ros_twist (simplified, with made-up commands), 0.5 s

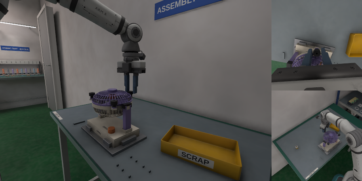R 558 -278 167, -1 0 -100, 7 -100 0, 26. Base. Camera 98 -593 275, 83 53 -19, 54 -84 1

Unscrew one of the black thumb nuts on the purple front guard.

twist: {linear: {x: -0.006, y: -0.008, z: -0.001}, angular: {x: -0.01, y: 0.00, z: -2.10}}
gripper: {position: 0.010}
cmd_vel: {linear: {x: 0.000, y: 0.000}, angular: {z: 0.000}}
